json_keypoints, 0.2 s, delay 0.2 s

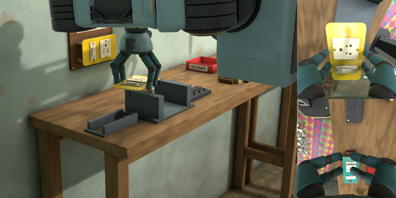R 394 -432 144, 0 0 -100, 100 0 0, 14, tips 19 -15 109, 19 15 109, -19 15 109, -19 -15 110. L 430 4 110, 0 1 -100, -97 -26 0, 75, tips 19 45 131, 19 -47 131, -19 -46 131, -19 45 131. Base. Camera -313 898 434, 59 -75 -31, -79 -62 0
{"right": {"points": [393.7, -431.7, 264.0, 376.8, -432.2, 144.0, 410.6, -432.1, 144.0], "thumb": [18.6, -15.0, 109.3], "index": [18.6, 14.9, 109.3], "middle": [-18.6, 15.1, 109.2], "ring": [-18.6, -15.4, 109.5]}, "left": {"points": [430.2, 2.7, 230.2, 383.7, -8.5, 110.3, 475.8, 16.0, 110.2], "thumb": [18.6, 44.7, 130.9], "index": [18.6, -46.8, 131.1], "middle": [-18.6, -46.2, 131.3], "ring": [-18.6, 45.3, 130.8]}, "base": [0.0, 0.0, 0.000]}

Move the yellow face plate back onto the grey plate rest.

{"right": {"points": [393.6, -432.0, 263.9, 377.0, -432.3, 143.9, 410.4, -432.3, 143.9], "thumb": [18.6, -15.0, 109.2], "index": [18.6, 15.0, 109.2], "middle": [-18.6, 15.6, 109.4], "ring": [-18.6, -15.4, 109.6]}, "left": {"points": [418.4, -79.9, 225.3, 378.0, -80.3, 105.3, 458.5, -79.8, 105.2], "thumb": [18.6, 36.7, 131.0], "index": [18.6, -34.3, 131.2], "middle": [-18.6, -34.2, 131.4], "ring": [-18.6, 33.6, 130.7]}}
